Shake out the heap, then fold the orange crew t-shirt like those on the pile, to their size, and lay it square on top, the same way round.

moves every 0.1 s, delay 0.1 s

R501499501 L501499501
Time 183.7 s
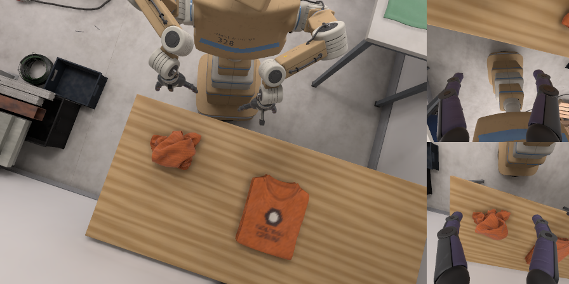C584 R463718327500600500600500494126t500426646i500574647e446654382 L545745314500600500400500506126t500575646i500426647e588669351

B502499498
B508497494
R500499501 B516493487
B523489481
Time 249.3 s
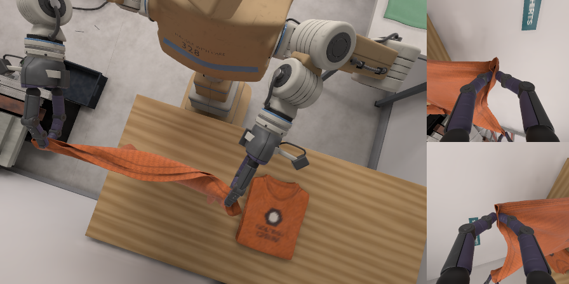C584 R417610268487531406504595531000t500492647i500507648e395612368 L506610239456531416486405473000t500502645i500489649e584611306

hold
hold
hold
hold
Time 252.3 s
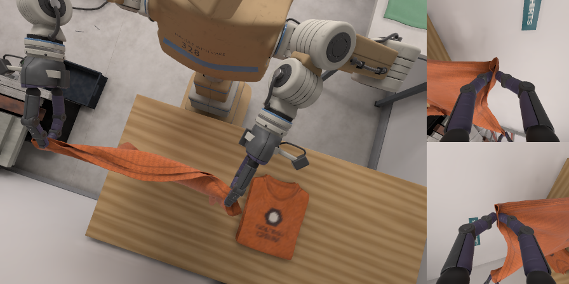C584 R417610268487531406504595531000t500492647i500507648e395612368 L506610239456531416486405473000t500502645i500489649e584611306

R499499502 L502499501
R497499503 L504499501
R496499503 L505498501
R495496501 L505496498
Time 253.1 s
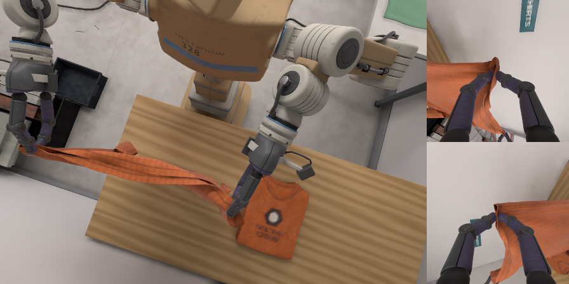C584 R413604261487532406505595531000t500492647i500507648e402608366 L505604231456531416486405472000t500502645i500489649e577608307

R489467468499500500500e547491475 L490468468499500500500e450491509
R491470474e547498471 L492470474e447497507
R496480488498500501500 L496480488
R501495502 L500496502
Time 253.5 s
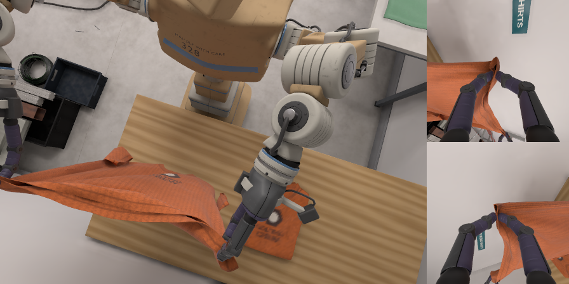C584 R409593248487532406505595532000t500492647i500507648e419606357 L501593218455532417485405472000t500502645i500489649e558606311

R506513519e469501515 L506514519e534502492
R511525532e452506522 L510525532e551507487
R513528538e453511519 L512528537e547511487
R512530536e462512516 L513530536
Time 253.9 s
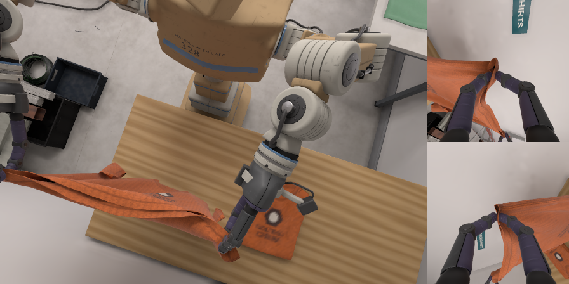C584 R412599257487531406504595530000t500493647i500507648e403608366 L504599227456530416486405473000t500502645i500489649e576608307

R511532534e470512514 L512531534
R507523523e482509507 L508522523
R504509511501500500500 L504510511
R499493494 L498493494
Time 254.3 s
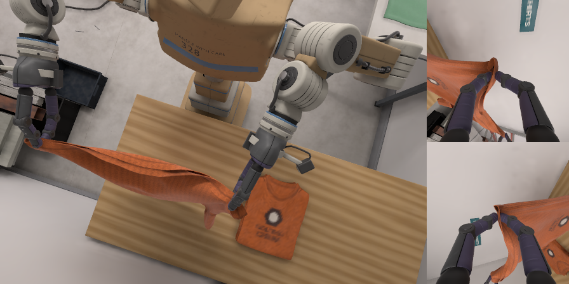C584 R415610268487530405504595530000t500493646i500508648e394612370 L508610238455530416486405474000t500501645i500489649e586611307

R494480479 L493479479
R491473470e527490483 L491473471
R490472469e535488485 L490471470e465491505
R490470471e542489481 L490470471e458490510
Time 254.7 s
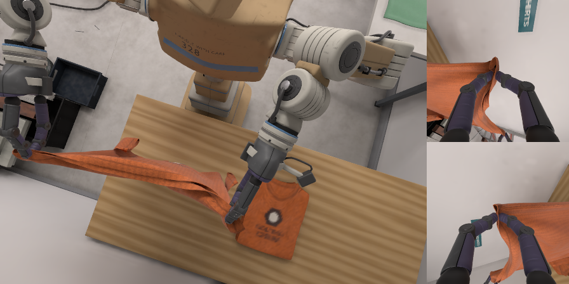C584 R412602258487532406504595532000t500494646i500508648e404608364 L504602229455532416486405472000t500501645i500489649e574608307

R490469473499501500500e550495472 L491469472e447494509
R494475482e540500474 L494476481e456499504
R499487493498500501500e517502487 L498488493e480501500
R504506508e482501508 L504506510e517501495
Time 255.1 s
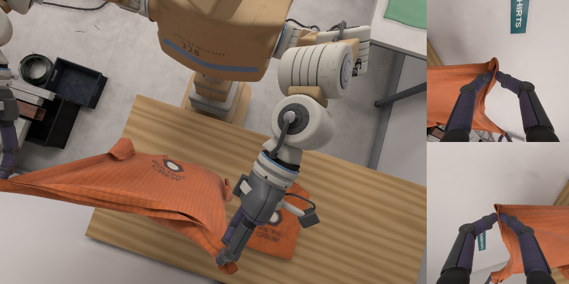C584 R409592248486532406504595532000t500494646i500508648e419606356 L501592218455532416485405472000t500501645i500489649e558606310

R508521525499500500500t500530480e457504521 L508520526e545504490
R512526535i500454464e450509520 L511526535e551508489
R512527537e457513515 L512527537499500500500e543509492
R510529535 L512529534
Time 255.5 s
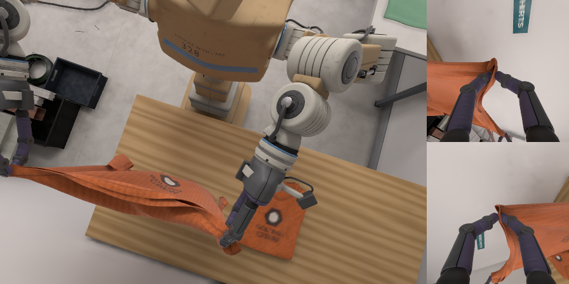C584 R413601258486530406504595530000t500494646i500508648e400609366 L504601229456530415486405474000t500501645i500489649e578608307

R509529531 L510529530
R507518520 L507519519
R502506504 L502505505
R496491485t500527482 L496490487e488495502
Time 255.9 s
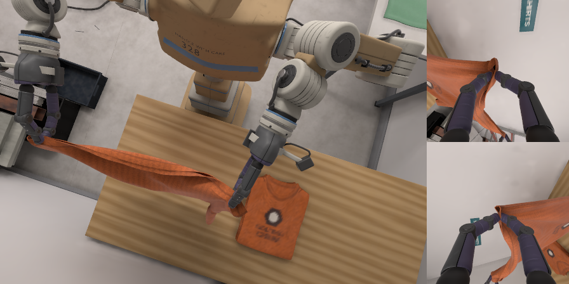C584 R416610269486530406504595530000t500497644i500508649e394611370 L508610239456529415486404474000t500501645i500489649e586610307

R492478474e520492487 L492478475e477492502
R491472472e528490486 L491471472e469492501
R492470473e534489485 L491470472500500500500e462492503
R491470473499500500500e542491480 L491470473e454492506
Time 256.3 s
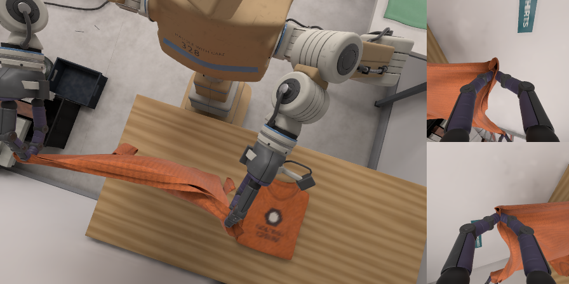C584 R412602257487532406504595532000t500497644i500508649e405607364 L504601228456532416485405472000t500501645i500489649e573607309

R491469474e549496472 L492470473e447496506
R495478484 L495478483
R499491496 L498491496
R504509512 L503509513
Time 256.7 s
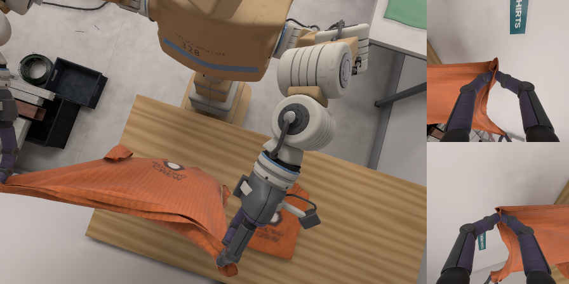C584 R409592248487532406504595532000t500497644i500508649e419606356 L501592218456532416485405472000t500501645i500489649e558606311

R509522528e453504522 L509522528e548504491
R512526537e451510519 L512526537e549509489
R512528537e460512516 L513528537
R511530535500500500500e469510517 L511531534
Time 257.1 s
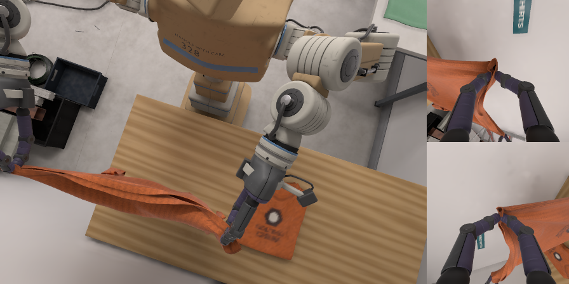C584 R413601259486530406504595530000t500497644i500508649e400609366 L505601229456530415486404474000t500501645i500489649e579608308

R509528529 L510528529
R505516516 L506515516
L502505506
hold
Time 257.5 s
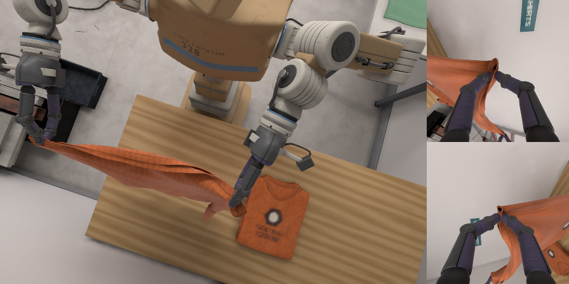C584 R415610269486529405504596529000t500498644i500508649e394611371 L508610239456530415486405474000t500501645i500489649e586610308

hold
R501499502
hold
hold
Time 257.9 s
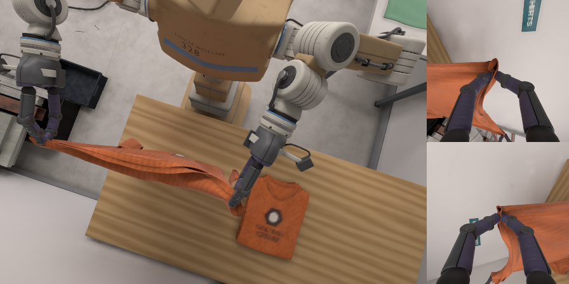C584 R415610268486530406504595530000t500498644i500508649e394611371 L508611239456531416486405473000t500501645i500489649e586610309

hold
hold
hold
R501499501 L500499501
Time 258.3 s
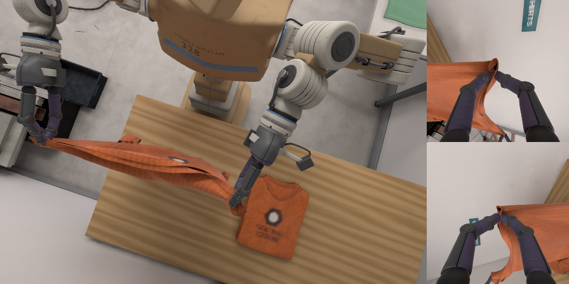C584 R415610268486531406504595530000t500498644i500508649e394611370 L508610239456531416486405473000t500501645i500489649e586610308

R501499501 L500499501
hold
hold
hold
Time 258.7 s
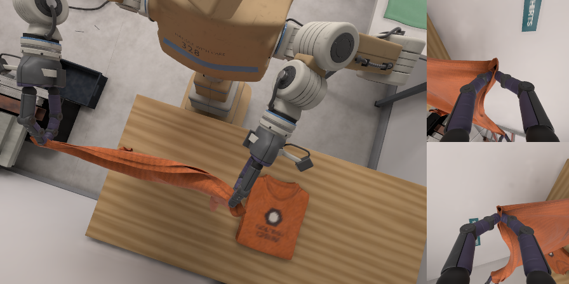C584 R416610268486531406504595530000t500498644i500508649e394611370 L507611238456531416486405473000t500501645i500489649e586610308

hold
hold
hold
hold
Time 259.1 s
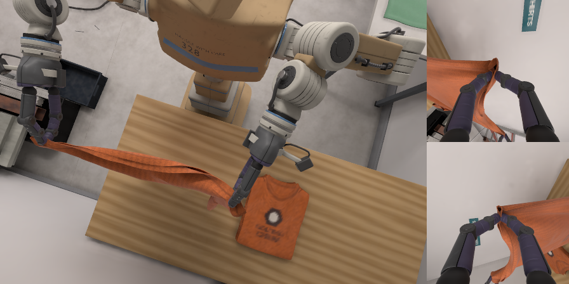C584 R416610268486531406504595530000t500498644i500508649e394611370 L507611238456531416486405473000t500501645i500489649e586610308

hold
hold
hold
hold
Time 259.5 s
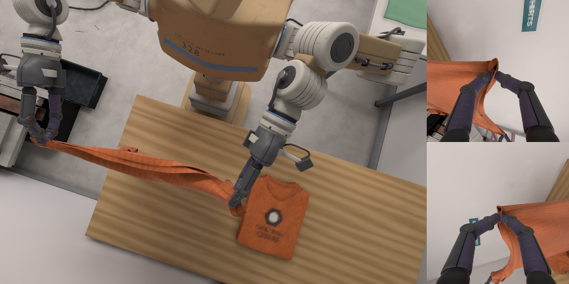C584 R416610268486531406504595530000t500498644i500508649e394611370 L507611238456531416486405473000t500501645i500489649e586610308

hold
hold
hold
hold
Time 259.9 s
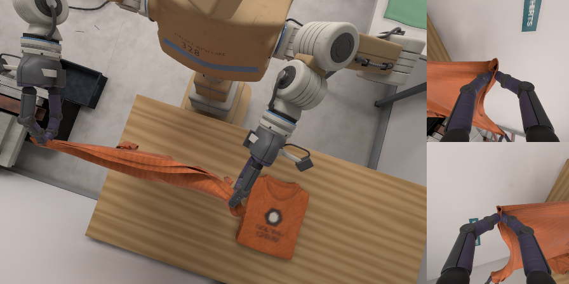C584 R416610268486531406504595530000t500498644i500508649e394611370 L507611238456531416486405473000t500501645i500489649e586610308

hold
hold
hold
hold
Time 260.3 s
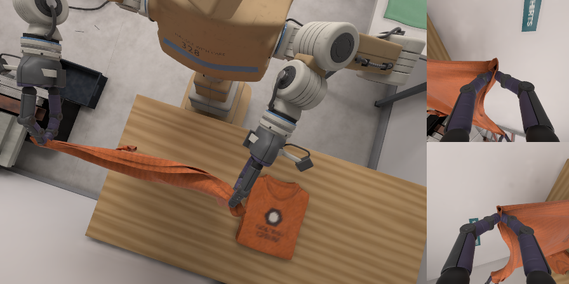C584 R416610268486531406504595530000t500498644i500508649e394611370 L507611238456531416486405473000t500501645i500489649e586610308

hold
hold
hold
hold
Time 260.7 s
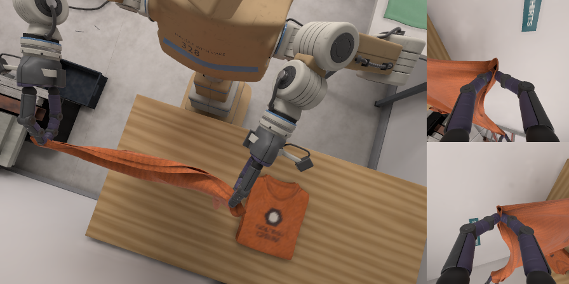C584 R416610268486531406504595530000t500498644i500508649e394611370 L507611238456531416486405473000t500501645i500489649e586610308

hold
hold
hold
hold
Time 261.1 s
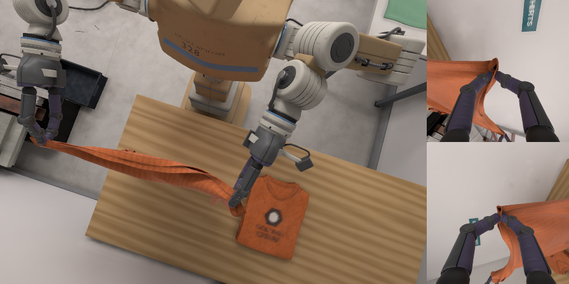C584 R416610268486531406504595530000t500498644i500508649e394611370 L507611238456531416486405473000t500501645i500489649e586610308

hold
hold
hold
hold
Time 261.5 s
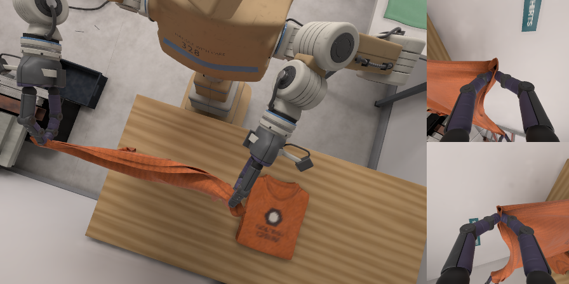C584 R416610268486531406504595530000t500498644i500508649e394611370 L507611238456531416486405473000t500501645i500489649e586610308

hold
hold
hold
hold
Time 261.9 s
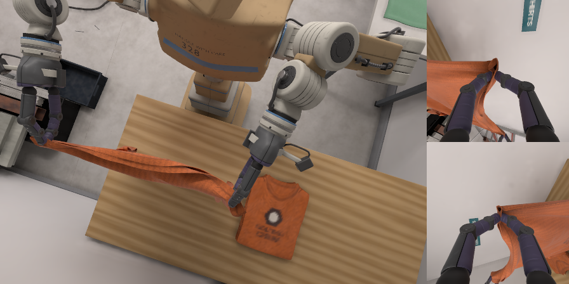C584 R416610268486531406504595530000t500498644i500508649e394611370 L507611238456531416486405473000t500501645i500489649e586610308

hold
hold
hold
hold
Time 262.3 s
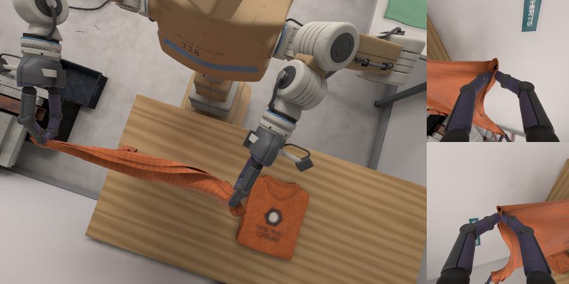C584 R416610268486531406504595530000t500498644i500508649e394611370 L507611238456531416486405473000t500501645i500489649e586610308

hold
hold
hold
hold
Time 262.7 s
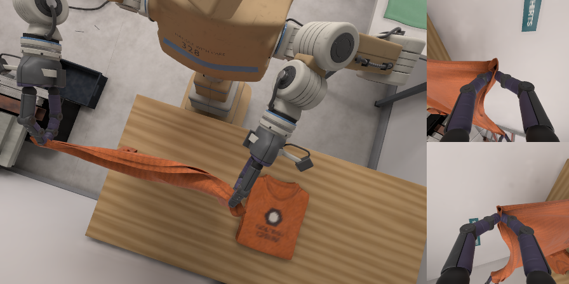C584 R416610268486531406504595530000t500498644i500508649e394611370 L507611238456531416486405473000t500501645i500489649e586610308

hold
hold
hold
hold
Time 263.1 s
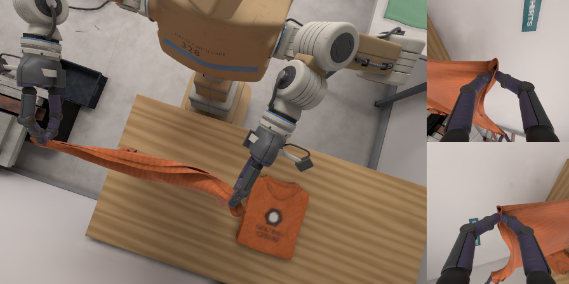C584 R416610268486531406504595530000t500498644i500508649e394611370 L507611238456531416486405473000t500501645i500489649e586610308

hold
hold
hold
hold
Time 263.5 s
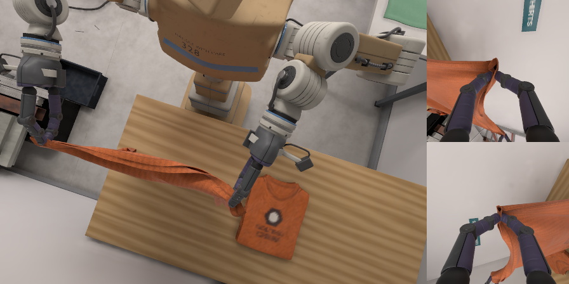C584 R416610268486531406504595530000t500498644i500508649e394611370 L507611238456531416486405473000t500501645i500489649e586610308

hold
hold
hold
hold
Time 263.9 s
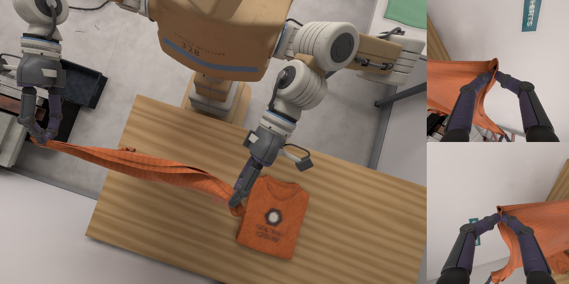C584 R416610268486531406504595530000t500498644i500508649e394611370 L507611238456531416486405473000t500501645i500489649e586610308

hold
hold
hold
hold
R493501481496500501500 L494501481496501502500
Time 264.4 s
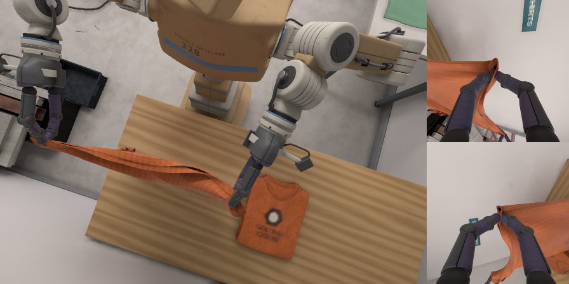C584 R416610268486531406504595530000t500498644i500508649e394611370 L507611238456531416486405473000t500501645i500489649e586610308

R486504459492499501500 L488503459492501504500
R480508441490499501500 L482506440490500505500
R477507434489500501500 L480507433490500505500
R476506432488500502500 L479506431489500506500
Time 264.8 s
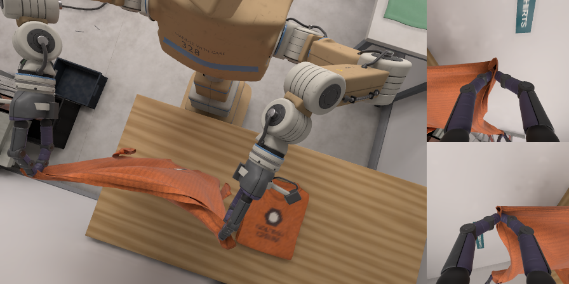C584 R408613245487520403503598519000t500497644i500508649e392619358 L502612220454521413490402482000t500500644i500488649e582615299

R508495524502500500500e499495510 L502499504500500500500t500474482
hold
L501499505t500475483
hold
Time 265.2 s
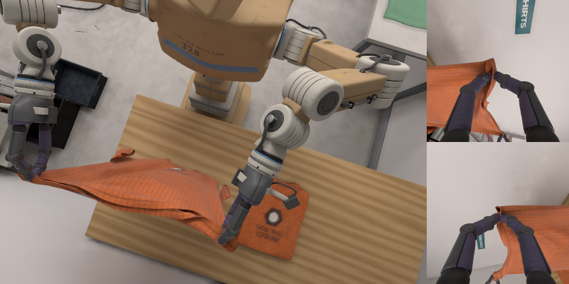C584 R410612252487521403503598521000t500497644i500508649e392617361 L502612222454520413490402482000t500499643i500487650e582615299

Li500549463
hold
hold
hold
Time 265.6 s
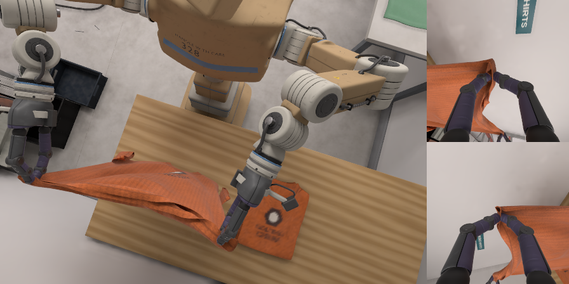C584 R409613250487522403503598521000t500497644i500508649e392617361 L502613220454521414490402482000t500496642i500487650e582615299

L501497504
R501499501
Lt500479486i500550462
hold
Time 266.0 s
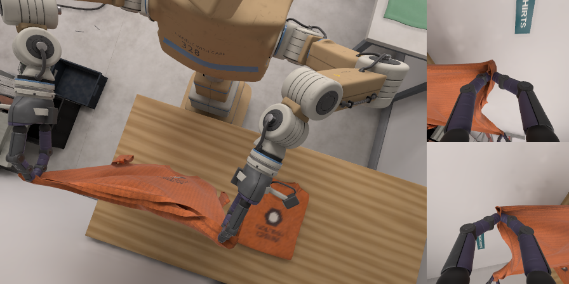C584 R410613250487521403503598521000t500497644i500508649e392617361 L502612220454521413490402482000t500496641i500487650e582615299

hold
B502500500
B508499501
B518499502
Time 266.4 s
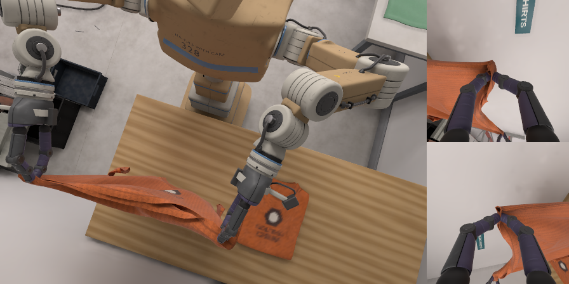C584 R410612250487521403503598521000t500497644i500508649e391617359 L502612220454520413490402482000t500496642i500487650e581615298

B526498503
B530498503
B529498503
B525498502
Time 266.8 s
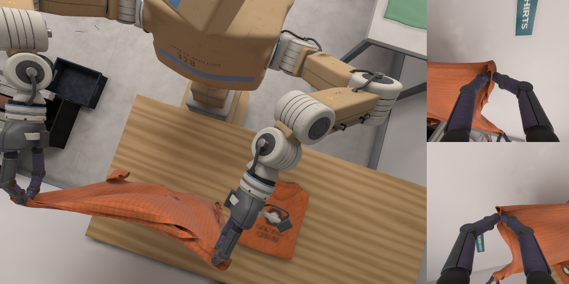C584 R405613236488522403503598522000t500497644i500508649e387617347 L498613207455521413490402481000t500496642i500487650e577615288

B517498501
R502496507
hold
hold
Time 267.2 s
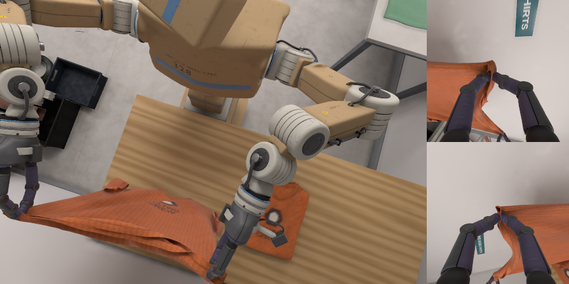C584 R404612234488521403503598521000t500497644i500508649e385617344 L497612205455520413490402482000t500496642i500487650e576615285

hold
hold
hold
hold
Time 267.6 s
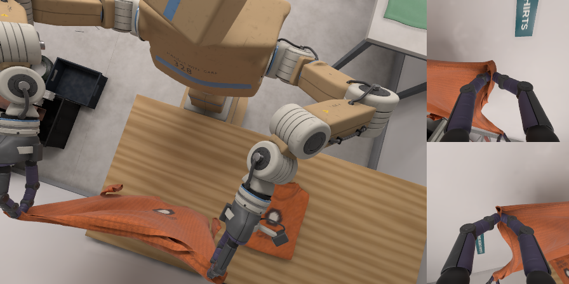C584 R404613233488522403503598521000t500497644i500508649e385617343 L497612204455521413490402482000t500496642i500487650e576615284

hold
hold
hold
hold
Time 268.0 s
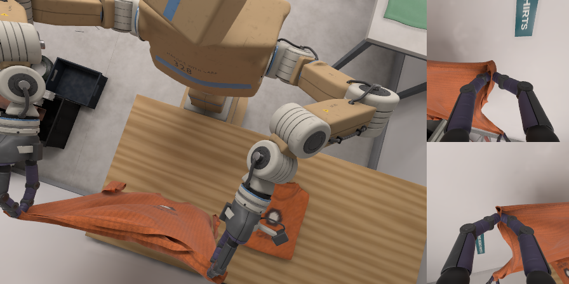C584 R404612234488521403503598521000t500497644i500508649e385617344 L497612205455521413490402482000t500496642i500487650e576615284

hold
hold
hold
hold
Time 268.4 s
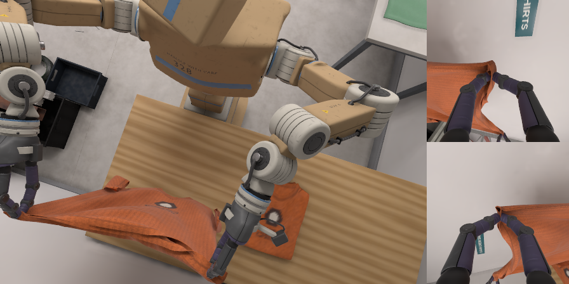C584 R404613233488521403503598521000t500497644i500508649e385617344 L497612205455521413490402482000t500496642i500487650e576615284

hold
hold
hold
hold
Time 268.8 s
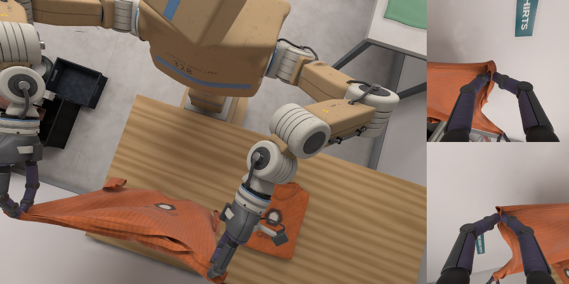C584 R404612233488521403503598521000t500497644i500508649e385617344 L497612205455521413490402482000t500496642i500487650e576615284

hold
hold
hold
hold
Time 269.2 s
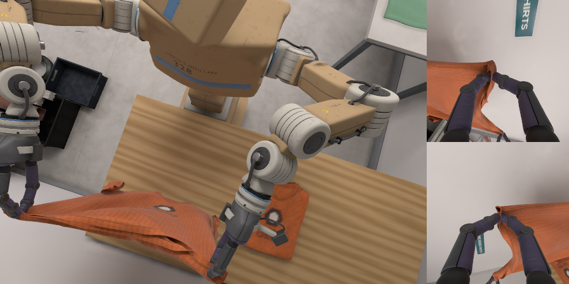C584 R404613233488521403503598521000t500497644i500508649e385617344 L497612205455521413490402482000t500496642i500487650e576615284

hold
hold
hold
hold
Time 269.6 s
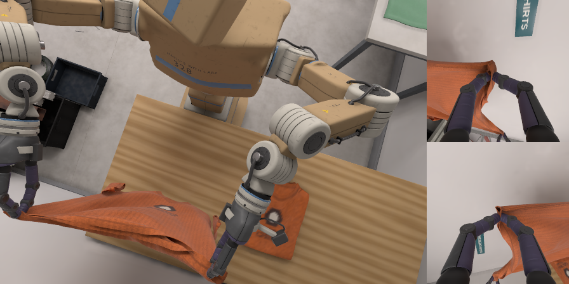C584 R404612233488521403503598521000t500497644i500508649e385617344 L497612205455521413490402482000t500496642i500487650e576615284

hold
hold
hold
hold
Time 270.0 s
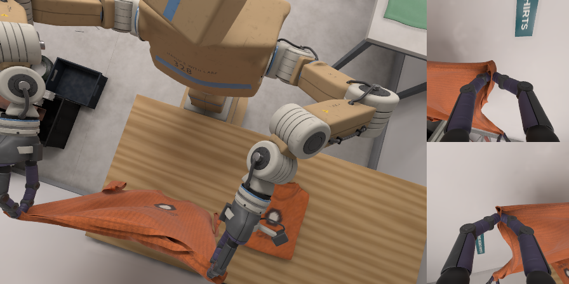C584 R404612233488521403503598521000t500497644i500508649e385617344 L497612205455521413490402482000t500496642i500487650e576615284

hold
hold
hold
hold
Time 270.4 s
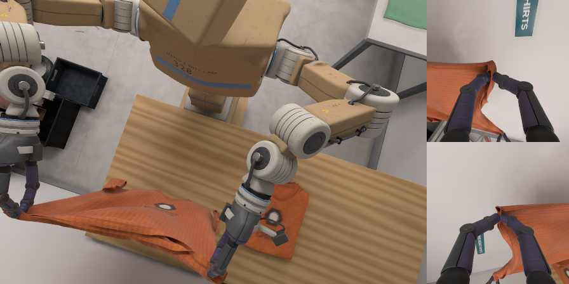C584 R404612233488521403503598521000t500497644i500508649e385617344 L497612205455521413490402482000t500496642i500487650e576615284

hold
hold
hold
hold
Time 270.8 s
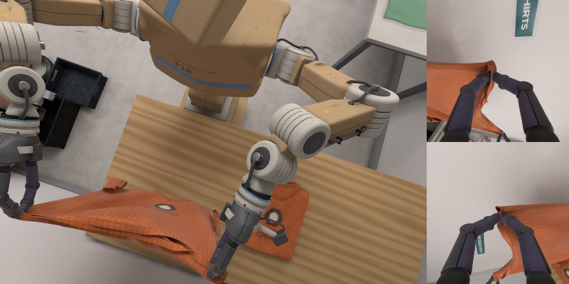C584 R404612233488521403503598521000t500497644i500508649e385617344 L497612205455521413490402482000t500496642i500487650e576615284

hold
hold
hold
hold
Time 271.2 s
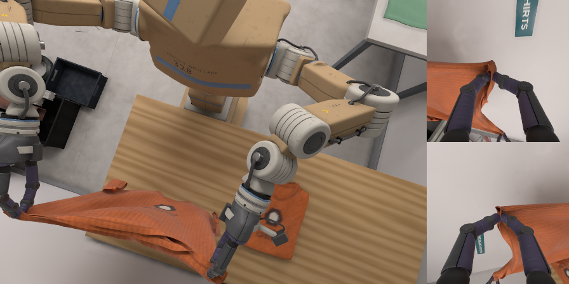C584 R404612233488521403503598521000t500497644i500508649e385617344 L497612205455521413490402482000t500496642i500487650e576615284

hold
hold
hold
hold
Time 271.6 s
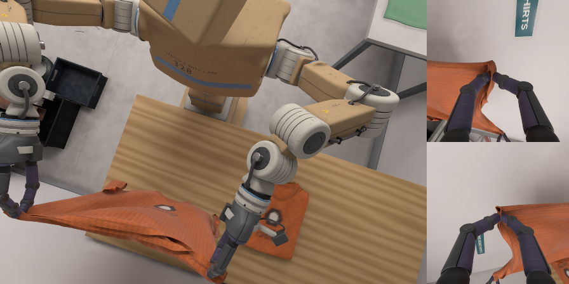C584 R404612233488521403503598521000t500497644i500508649e385617344 L497612205455521413490402482000t500496642i500487650e576615284

hold
hold
hold
hold
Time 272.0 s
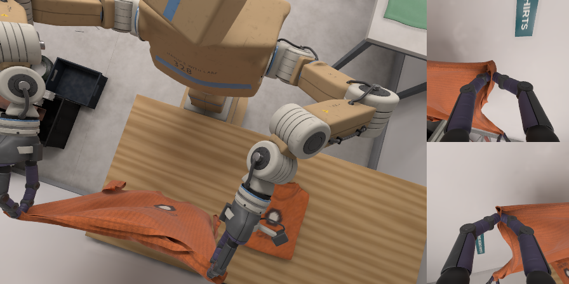C584 R404612233488521403503598521000t500497644i500508649e385617344 L497612205455521413490402482000t500496642i500487650e576615284

hold
hold
hold
hold
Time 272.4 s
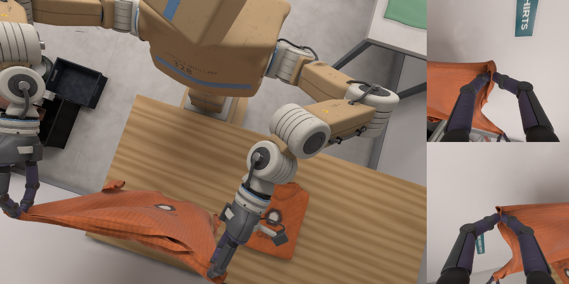C584 R404612233488521403503598521000t500497644i500508649e385617344 L497612205455521413490402482000t500496642i500487650e576615284

hold
hold
hold
hold
